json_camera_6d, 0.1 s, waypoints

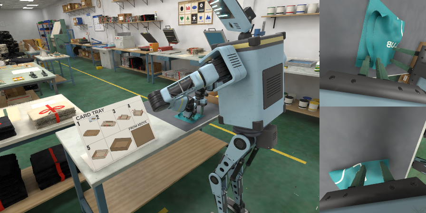R 302 51 1507, 0 94 35, 80 20 -56, 40. L 235 80 1412, 27 56 78, 54 -76 35, 18. Base. Camera 1474, -5 -92 -40
{"right": {"position": [0.302, 0.051, 1.507], "rotation": [0.596, -0.280, 0.753, 0.803, 0.205, -0.560], "gripper": 0.040}, "left": {"position": [0.235, 0.080, 1.412], "rotation": [-0.795, -0.329, 0.510, 0.543, -0.761, 0.355], "gripper": 0.018}, "base": [0.000, 0.000, 0.000]}

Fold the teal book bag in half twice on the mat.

{"right": {"position": [0.302, 0.052, 1.507], "rotation": [0.596, -0.280, 0.752, 0.803, 0.204, -0.561], "gripper": 0.040}, "left": {"position": [0.229, 0.079, 1.404], "rotation": [-0.796, -0.332, 0.507, 0.542, -0.764, 0.351], "gripper": 0.018}, "base": [0.000, 0.000, 0.000]}
